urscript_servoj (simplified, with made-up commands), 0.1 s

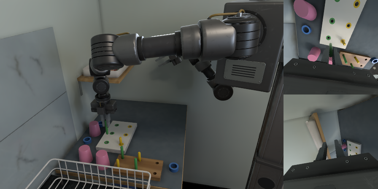R joints 9 -7 -17 137 41 -87 45, 522 -156 1172, 82 27 -50, -47 -15 -87, 25. L joints 85 27 -115 74 -63 3 67, 583 283 981, 0 1 -100, -95 -31 0, 11. Torso joints 931. Base. Camera -3 888 1531, 48 -76 -44, -86 -52 -3
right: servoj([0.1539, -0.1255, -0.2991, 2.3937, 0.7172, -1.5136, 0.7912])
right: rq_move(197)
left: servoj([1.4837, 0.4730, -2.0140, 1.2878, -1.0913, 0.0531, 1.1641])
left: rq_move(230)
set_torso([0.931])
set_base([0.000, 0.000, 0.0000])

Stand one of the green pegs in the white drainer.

right: servoj([0.1523, -0.1290, -0.2991, 2.3939, 0.7267, -1.5117, 0.7785])
left: servoj([1.4487, 0.4256, -2.0626, 1.1846, -1.0265, 0.0821, 1.1298])
left: rq_move(255)
set_torso([0.932])
set_base([0.000, 0.000, -0.0002])
